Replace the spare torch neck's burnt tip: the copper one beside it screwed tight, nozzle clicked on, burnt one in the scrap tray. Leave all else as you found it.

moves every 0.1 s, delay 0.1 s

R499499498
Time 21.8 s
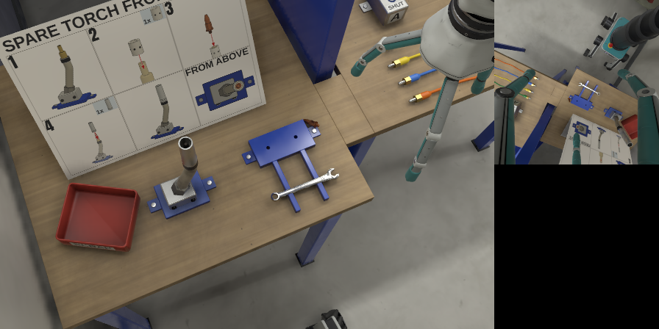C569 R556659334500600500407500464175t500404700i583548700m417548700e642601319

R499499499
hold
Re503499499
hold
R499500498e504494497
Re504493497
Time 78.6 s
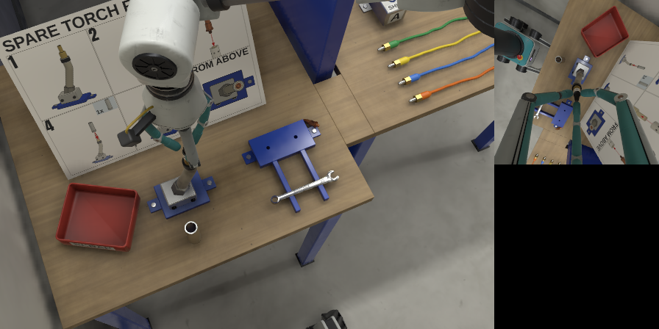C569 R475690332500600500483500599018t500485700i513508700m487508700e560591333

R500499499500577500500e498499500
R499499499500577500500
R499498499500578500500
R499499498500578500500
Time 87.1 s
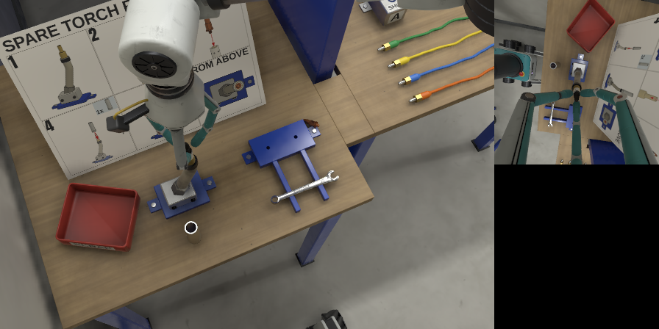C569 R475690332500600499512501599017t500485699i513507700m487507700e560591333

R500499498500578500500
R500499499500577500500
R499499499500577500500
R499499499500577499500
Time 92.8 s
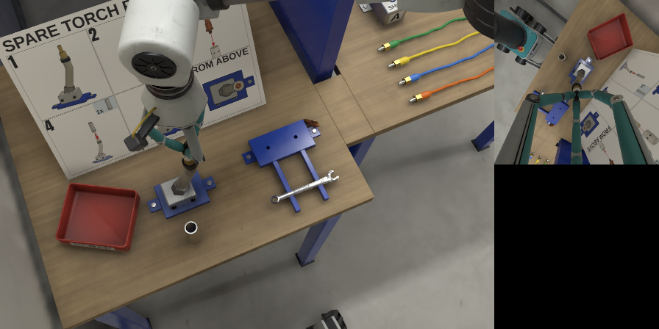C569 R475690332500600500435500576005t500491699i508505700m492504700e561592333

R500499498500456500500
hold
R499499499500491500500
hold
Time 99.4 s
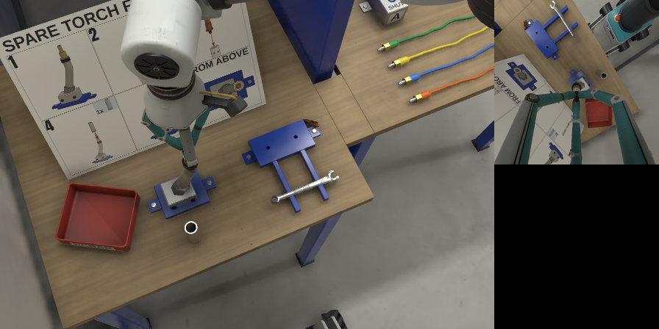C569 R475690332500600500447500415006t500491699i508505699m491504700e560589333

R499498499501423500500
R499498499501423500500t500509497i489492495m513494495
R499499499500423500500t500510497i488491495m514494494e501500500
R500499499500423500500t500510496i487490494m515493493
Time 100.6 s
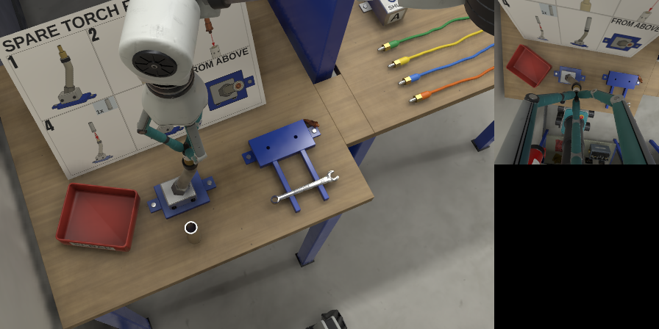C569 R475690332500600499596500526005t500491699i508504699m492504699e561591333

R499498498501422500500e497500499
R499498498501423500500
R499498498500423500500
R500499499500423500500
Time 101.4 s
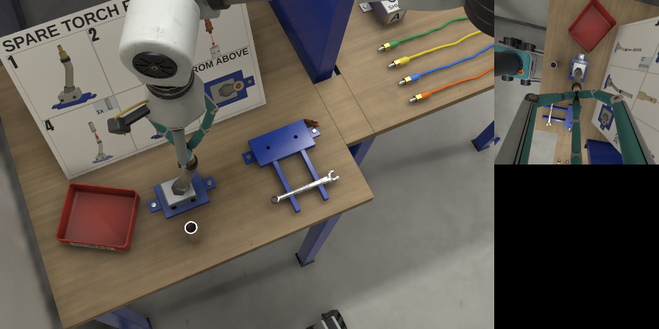C569 R475690332500600500469500595005t500491699i508504699m492504699e561591333

R500498499500423500500
R500498498500435500500
R500498498500456500500
hold
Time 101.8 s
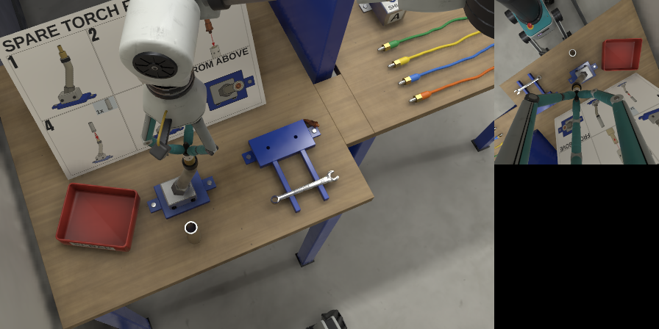C569 R475690332500600500413500548005t500491699i508504699m492504699e561592333

hold
Rt500509497i489491495m512495495
Rt500507498i491492496m510496496
hold
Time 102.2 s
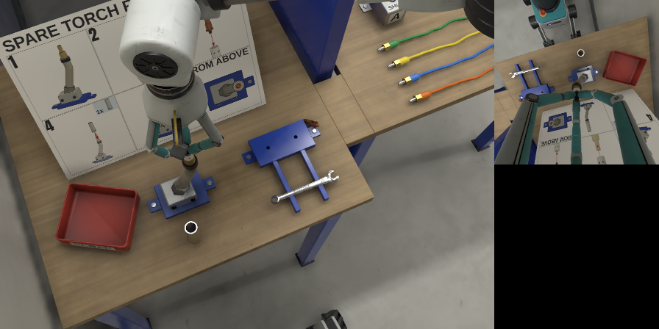C569 R475690332500600500407500537005t500491699i508504699m492504699e561592333

Rt500503499i495496498m505498498
Rt500500499i499500500m500499500
Rt500499500i501500500m499500500
R499499499t500498500i501500500m499500500
Rt500498500i502501499m499501499
Rt500497500i502501500m498501500
Rt500498500i502501500m498502500
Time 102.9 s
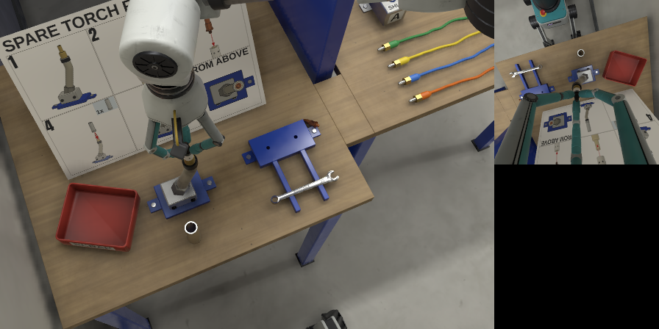C569 R475689332500600500407500537012t500488699i511506699m490505699e561592333

Rt500498500i503502500m498502500
R500499498501512500500m498501500e497498500
R500499498501533500500t500499501
R500499498500554500500t500499501
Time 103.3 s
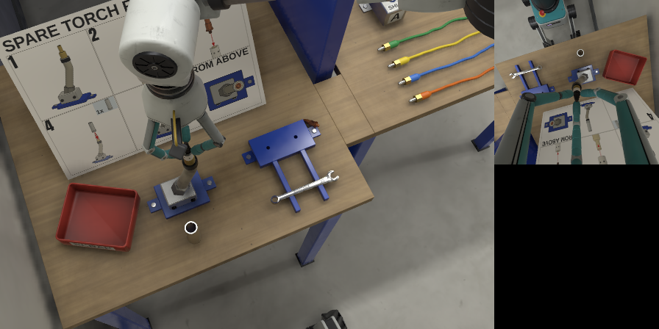C569 R475690332500600500411500546017t500486699i514508700m487507699e561591333

R499499499500568500500m499501500
R499499499500574500500
R499499499500576500500
R500499499500577500500e498499500
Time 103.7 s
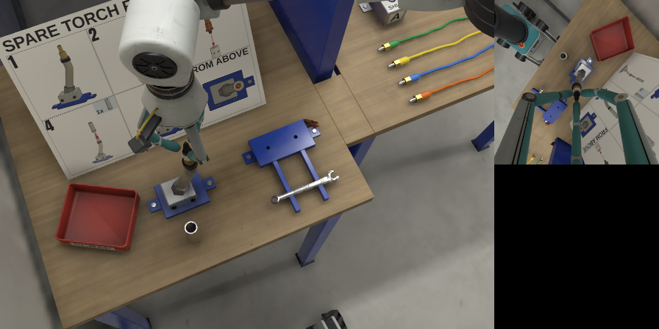C569 R475690332500600500463500593018t500485700i514508700m486508699e560591333

R500499499500577500500
R500499499500577500500
R499499499500577500500
R500499498500578500500
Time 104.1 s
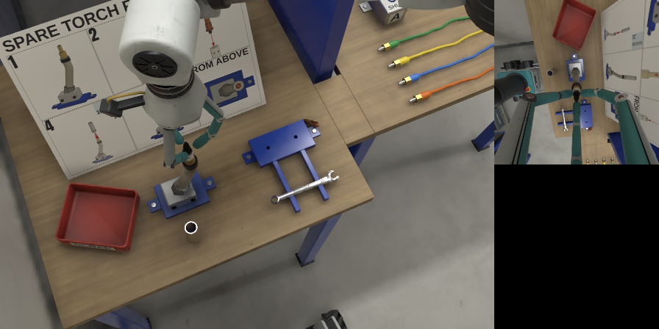C569 R475690332500600500541500591018t500485700i514508700m486508699e560591333

R500499498500578500500
R500499498500578500500
R499499499500577500500e499498500
R499499499500577500500
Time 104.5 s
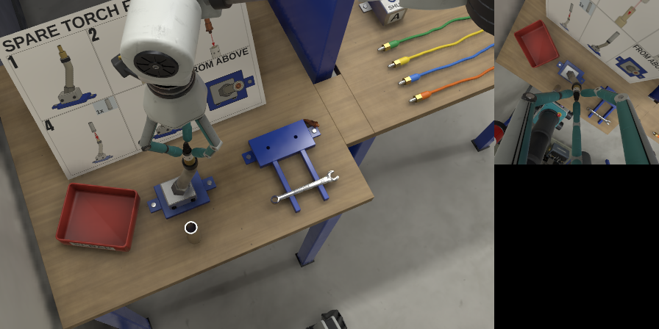C569 R475690332500600499594500533018t500485700i514508700m486508699e561591333

R499499499500577500500
R500499498500578500500
R500499498500578500500
R500499499500578499500
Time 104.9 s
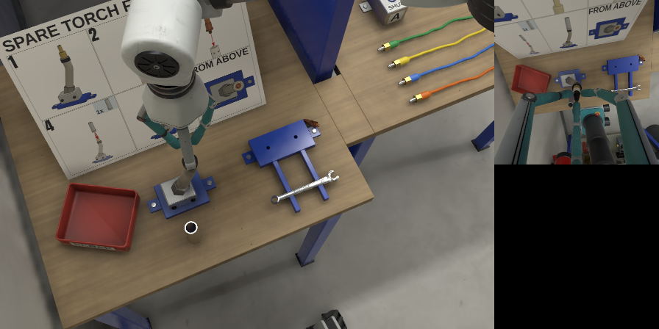C569 R475689332499600500589501455018t500485700i514508700m486508699e561590333

R500499499500577499500
R499499499500577499500
R499499498500577500500e499497500
R499499498500578500500
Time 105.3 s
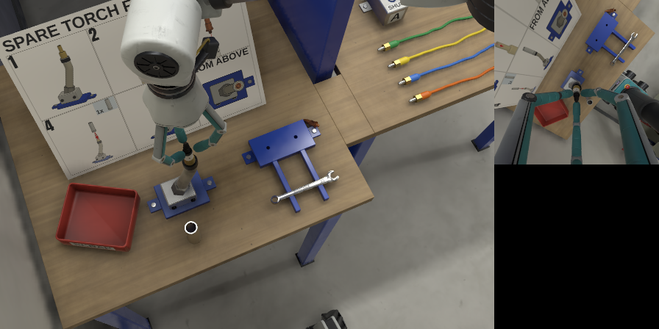C569 R475690332500600500529500404018t500485700i514508700m486508699e560590333

R499499498500578500500
R500498499500578500500
R500499499500577500500
R500499499500565500500
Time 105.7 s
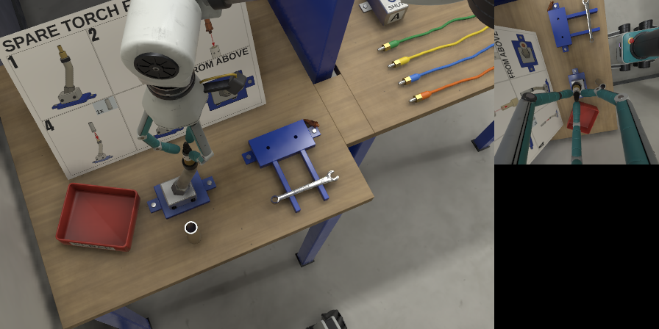C569 R475689332500600500460500408018t500485700i514508700m486508699e560589333

R500499499500544500500
hold
hold
hold
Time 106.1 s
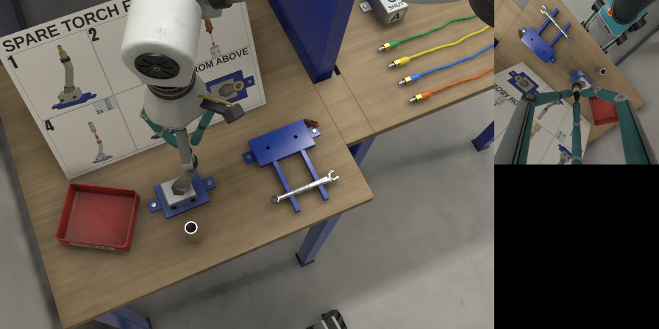C569 R475689332500600500422500437018t500485700i514508700m486508699e560589333

hold
Rt500505500i496497500m504498500
hold
Rt500506500i496497500
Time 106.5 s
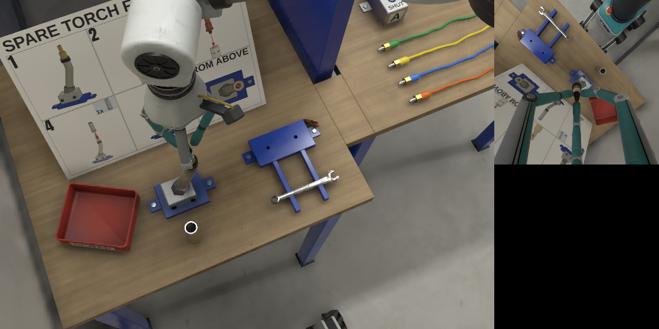C569 R475689332500600500422500437011t500489700i511506700m489506699e560589333

Rt500505500i495498500m504498500
Rt500501500i495498500
Ri499500499m504498500
Rt500506498i495497497m504497498
Rt500510496i491494495m508495496
R499499498500488500500t500507498i493495498m505497498
R499499498500467500500m505497498
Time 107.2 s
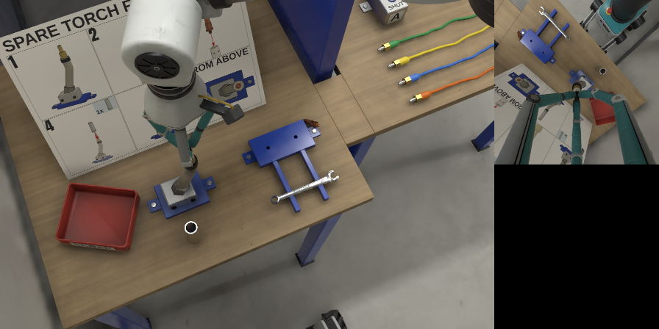C569 R476689332500600500422500437006t500492699i509505699m491505699e560589333

R499499498500446500500
R499499499500432500500
R499499499501426500500
R499499499501424500500
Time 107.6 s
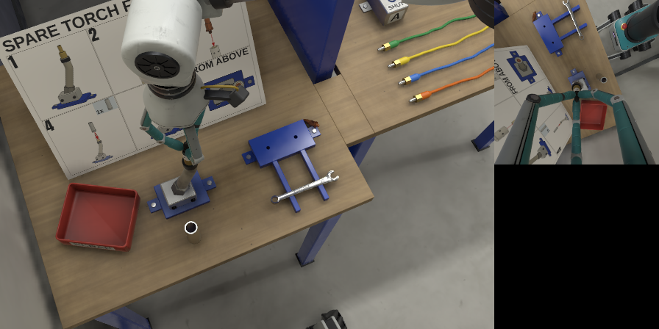C569 R475689332499600500455500411006t500491700i508505700m491505699e561589333

R499498498501423500500t500508497i493495497m507497497e500500500
R499498498500422500500i492494497m508497497
R499498498500422500500i492493496
R500498498500422500500
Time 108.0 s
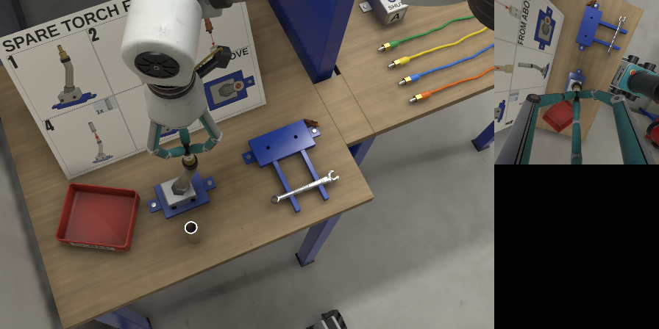C569 R475689332500600500542500409006t500492700i508505700m491505699e561590333

R500498498500423500500m508496497
R500498498500423500500
R500498498500423500500
R500498498500422500500
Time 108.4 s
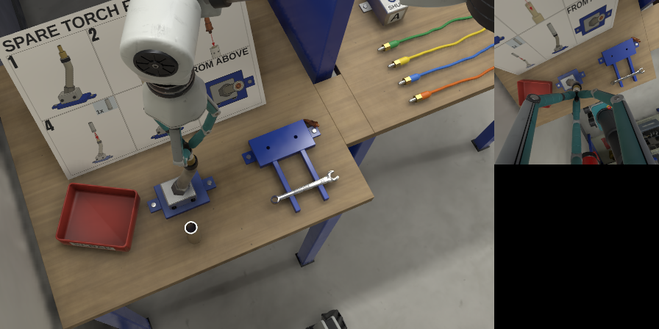C569 R475689332500600499594500467006t500491700i508505700m491505699e561590333

R500498498500422500500
R500498499500422500500e501499500
R500498499500422500500
R500498499500423500500
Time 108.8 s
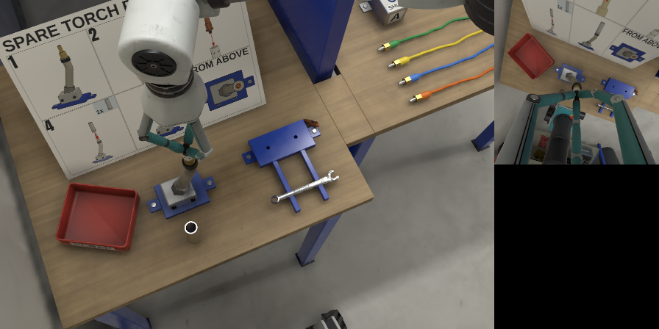C569 R475689332500600499589500545006t500491700i508504700m491505699e560591333

R500498499500423500500
R500498499500423500500
R500497499500422500500
R500497499500422500500
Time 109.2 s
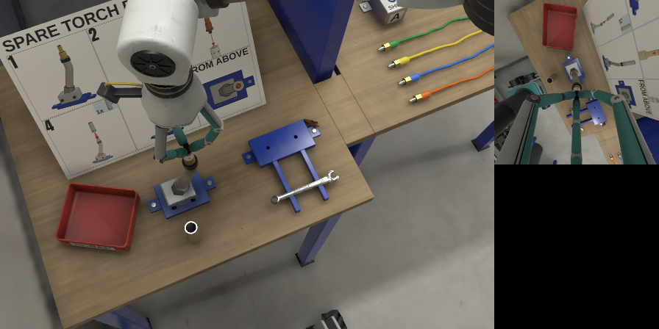C569 R475689332501600500529500596006t500491700i508504700m491505699e560591333

R500497499500422500500
R500497499500423500500
R500497499500423500500
R500497499500423500500e500498500
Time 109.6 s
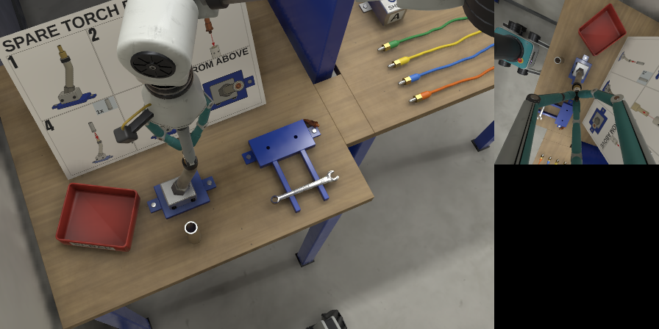C569 R475689332501600500451500587006t500491700i509505700m492505699e561591333

R500497499500434500500
R499497499500455500500
hold
hold
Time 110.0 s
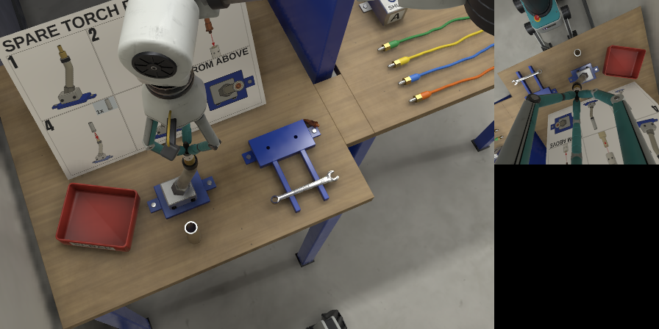C569 R475689332500600500410500544006t500492700i509504700m492505699e561591333

hold
hold
R500500498
R500498498
R500496498
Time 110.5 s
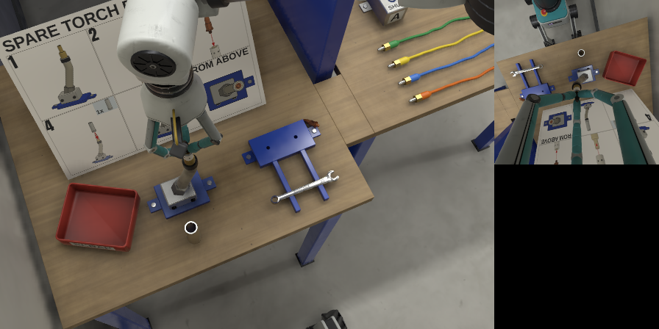C569 R475689332501600500407500536006t500492700i509504700m492505699e560591333

R500493499
R500490499
R499490499
R499492498m507494497
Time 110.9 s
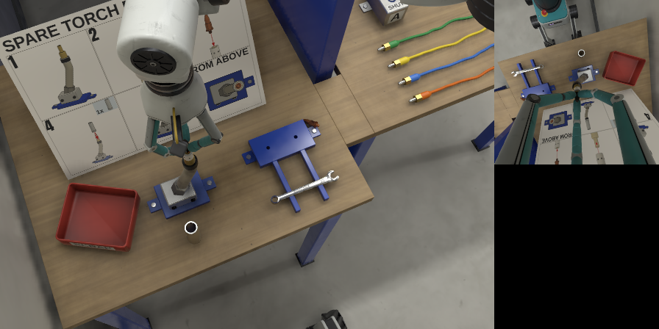C569 R476687332500600500407500536006t500492700i509504700m492505699e561589333

hold
hold
hold
hold
R493490496501501501500
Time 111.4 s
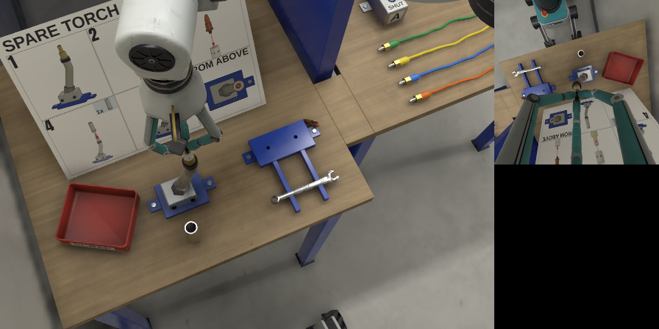C569 R475686332500600500407500536006t500492700i509504700m492505699e561589333

R484483493501502502500
R467482487502504503500
R451488481503505504500
R440496476504506504500
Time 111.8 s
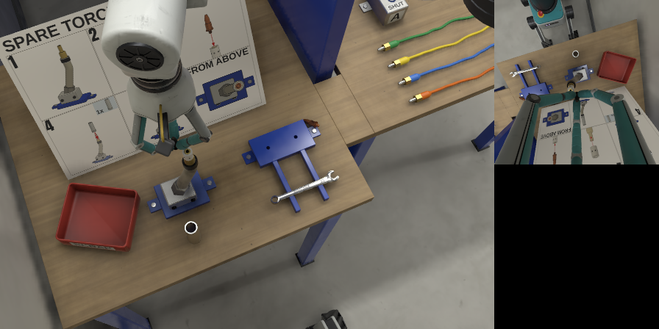C569 R470682330498600501408498538006t500492700i509504700m492505699e559587333

R436502474505507505500
R441512475505507506500i491495497
R448523477505508506500
R458538480504508506500
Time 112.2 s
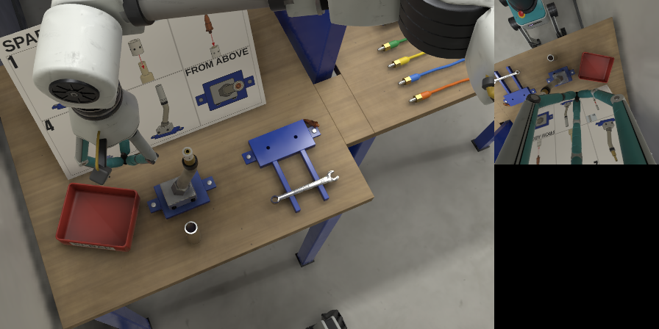C569 R450684323494600506411491545006t500492700i509505700m492505699e541590324

R465550483503508506500t500506498i492495497m506495497
R471560484503508506500i493496497m505495497
R474564485503508506500i492495497
R476566484503508506500t500507498m507494497
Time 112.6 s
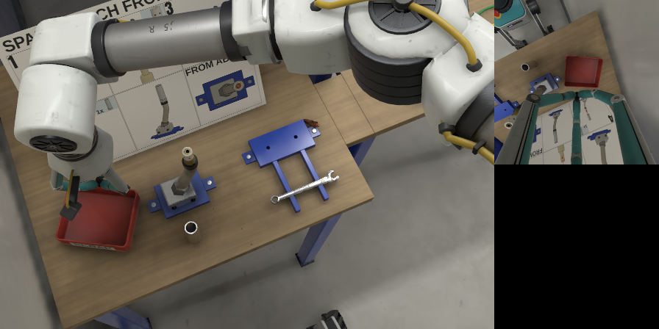C569 R439700319489599510416485552006t500492700i509505700m491505699e532600317

R477563485503508505500i491494496
R483546488503506504500
R490527493
hold
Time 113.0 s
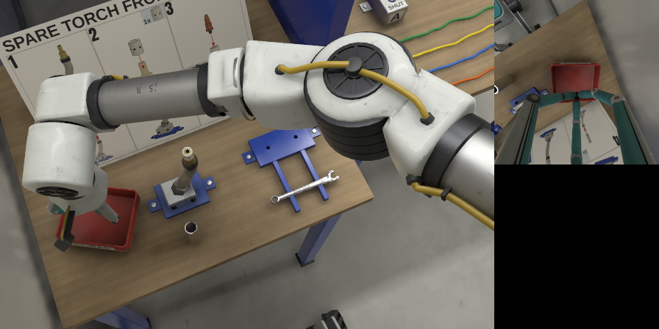C569 R433716315486598513420481558006t500491700i508504699m491504699e527609310

Ri493496497m506496498
hold
hold
Ri493495497m506495497
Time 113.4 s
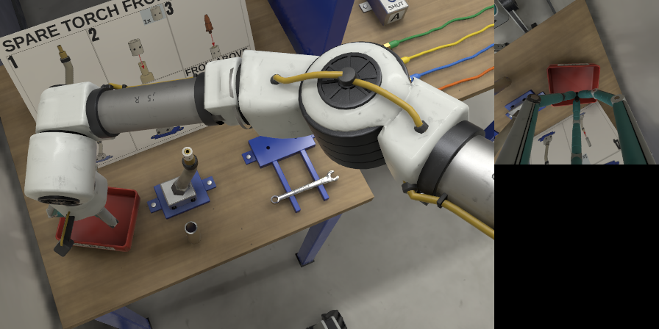C569 R433717315485598514421479558006t500492700i509505700m491505699e526611308

hold
R501499499
Rt500505498i494496497m505496498
hold
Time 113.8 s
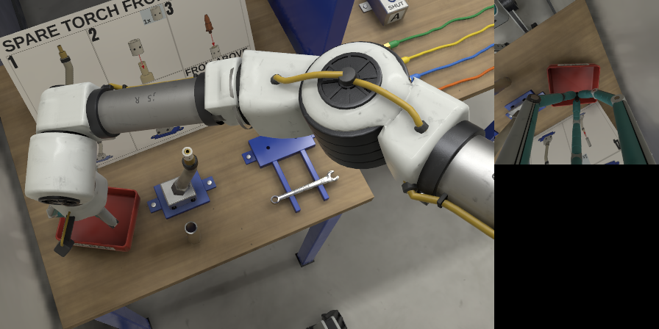C569 R433718315485598514421479558006t500492700i509505699m491505699e526611309

R501499499
Ri494496498
hold
hold
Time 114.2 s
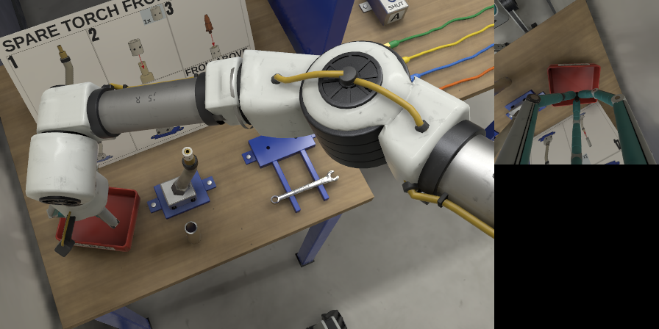C569 R433718315485598514421479558006t500492700i509505699m491505699e526611309

R496514500
R493530501
R492542501
R495544501
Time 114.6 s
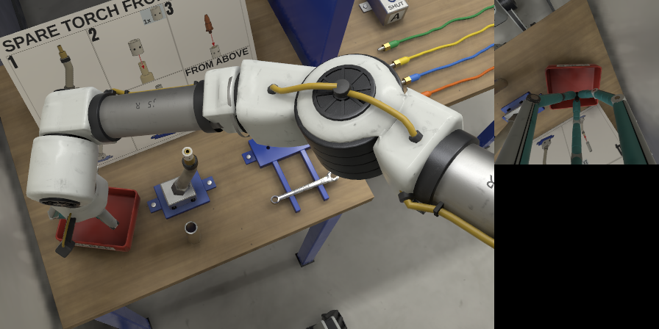C569 R432724316485598514421480558006t500492700i509505699m491505699e524615304

R497537500
R500527499m504496498
R500516499
Rt500504499i495497498m503497499
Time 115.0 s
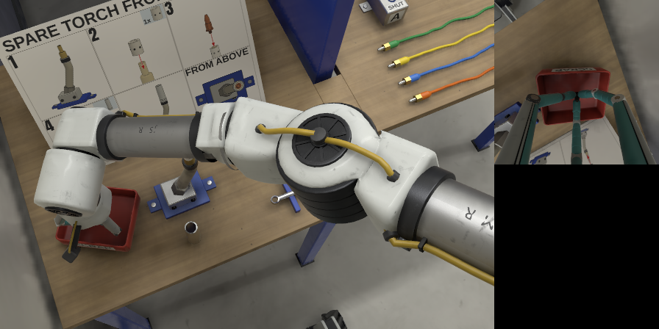C569 R431734316485598514421480558006t500492700i509505699m491505699e521622297

Rt500501500i498499500m501499500
Rt500499500i501500500m499500500
Rt500499500i501501500m499501500
Rt500498500i502501500m498501500
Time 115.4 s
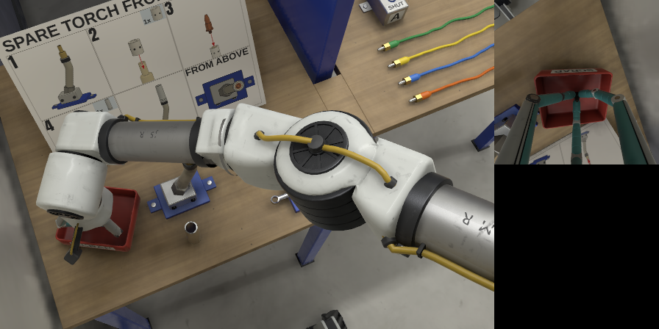C569 R431735316485598514421480558009t500490700i510505700m490505699e521623296

R501499499t500498500i502501500m498501500
Rt500493500i505503500m495503500
Rt500493500i505503500m495503500
hold
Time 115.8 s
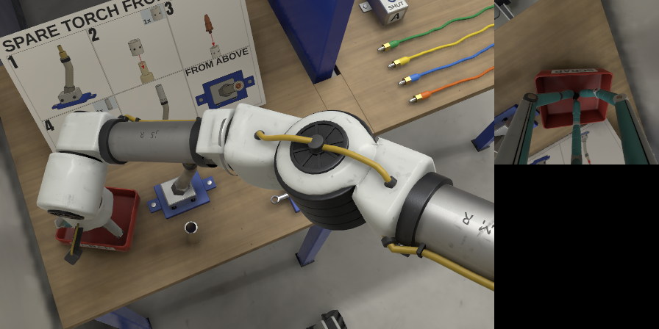C569 R431735316485598514421479558020t500484700i514508700m486508699e521623297

hold
hold
hold
R500487499
R500475499
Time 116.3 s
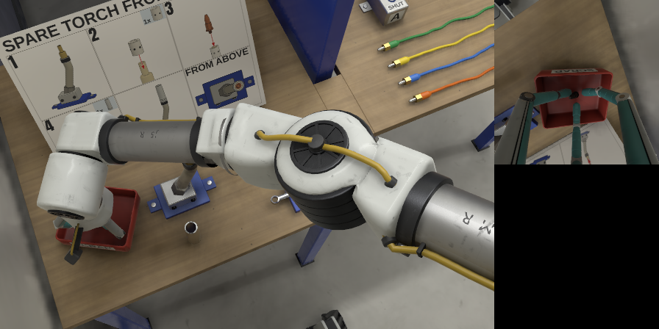C569 R431735316485598514421479558024t500482700i516509700m484509699e521623297

R500459499
R501449499499500500500
R505442502498501499500
R510437504497503498500
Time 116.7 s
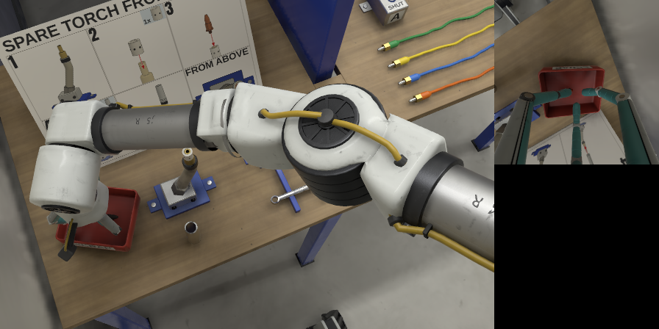C569 R431724316485598514421479558024t500482700i516509700m484509699e524614305

R517435509495507495500
R523433513492510493500
R528433516491512492500
R531434518490513491500
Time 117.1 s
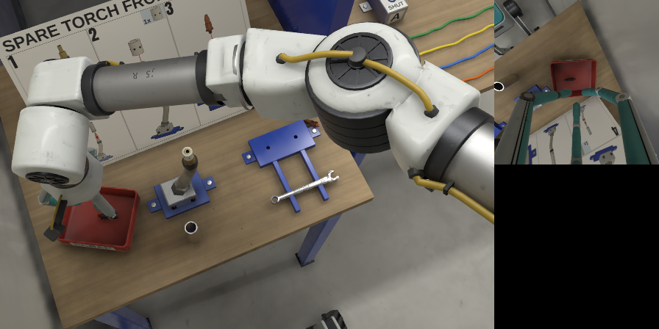C569 R435707318488599511424484563024t500482700i516509700m484509699e527605312

R536440519491514492500
R541450521492516493500
R550465525495520495500
R557479529497523497500
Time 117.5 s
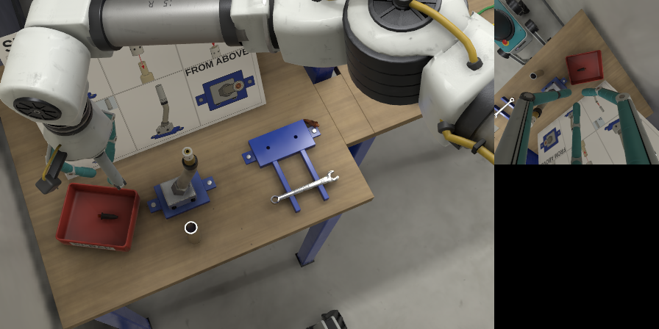C569 R447687324498600502435497576024t500482700i516509700m484509699e537594322

R563490531499525498500
R566496532499526499500
R567498533499527499500e563491525
R568498533499527499500
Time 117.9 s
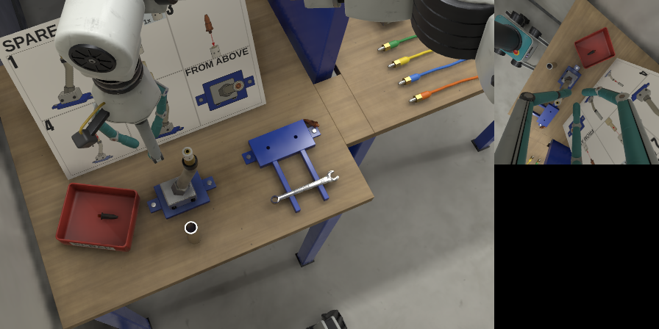C569 R466684334500600501456499590024t500482700i516509700m484509699e555591331

R567499533500527499500
R567500532500527499500
R565504532500527500500
R564510532500526500500
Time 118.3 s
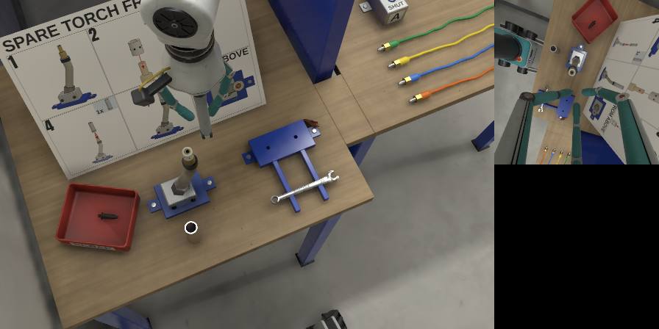C569 R486684344500600500483500599024t500482700i516509700m484509699e574588336

R562520530499525500500
R560528529500524499500
R558534528500523499500
R557538528500523499500
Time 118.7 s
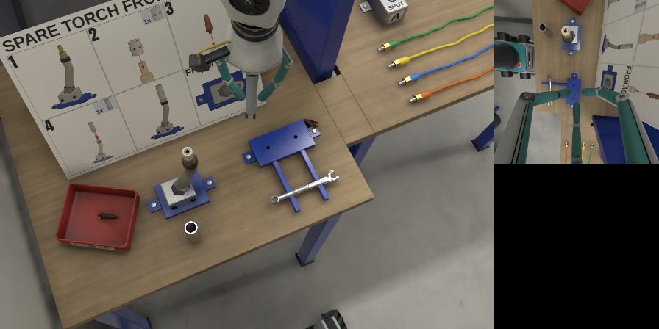C569 R505690354500600500510500600024t500482700i516509700m484509699e590591337

R556539528500523500500
R556540528500522500500t500501500i499500500m501500501
R551541525500520500500
R544543521500517500500m501499500
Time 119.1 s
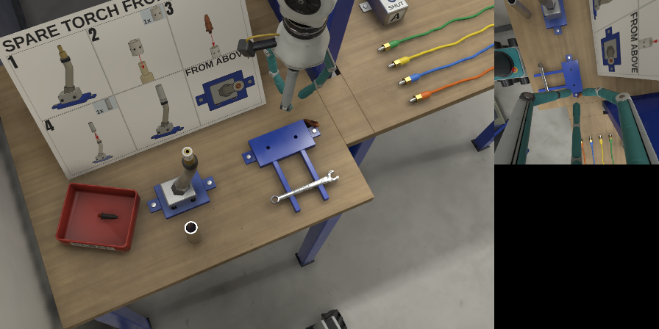C569 R522702363500600499533501594023t500482700i516509700m484509700e602597336

R531547514501513500500e510522494
R520550508
R510553503
R504551501
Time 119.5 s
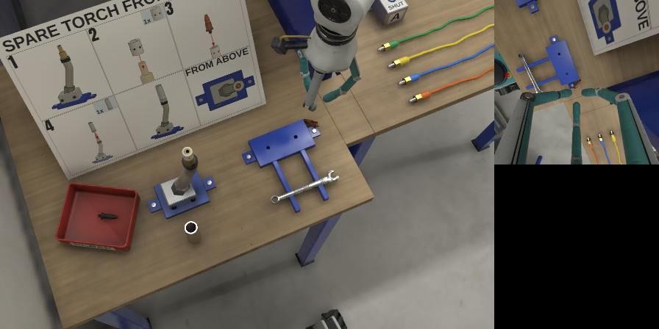C569 R532715368500600499545501589022t500483700i515509700m485508699e604602334

R501539499
hold
hold
hold
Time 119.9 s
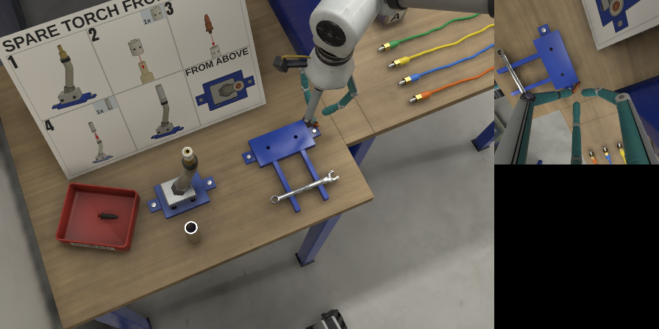C569 R533728368500600499546501589022t500483700i515509700m485508699e601610333

R500500499500501500500
R500499499
hold
R500500499
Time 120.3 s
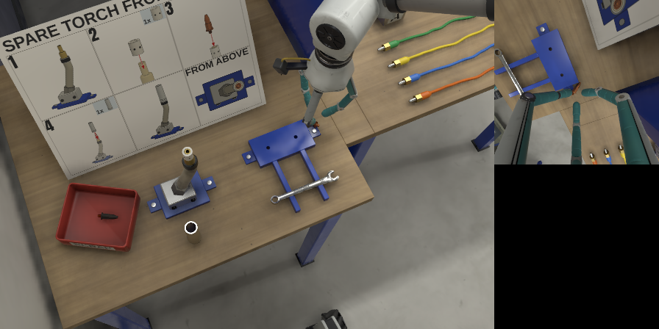C569 R533729368500600499546500589022t500483700i515509700m485508699e601610333

R501507498501502500500
R502514498502504500500
R502518497
R502517498
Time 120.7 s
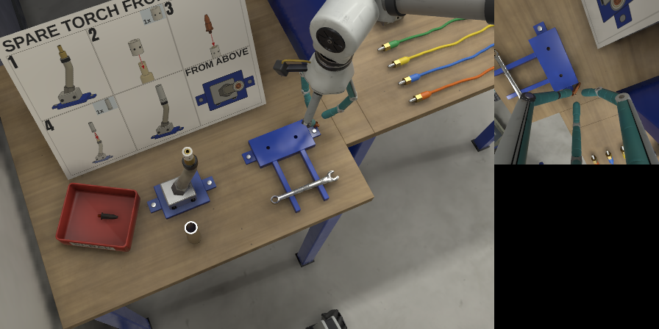C569 R533732368500600501549500587022t500483700i515509700m485508699e600612332

R501514498
R500510500501499501500
R501507501501497501500
R501504502501494501500
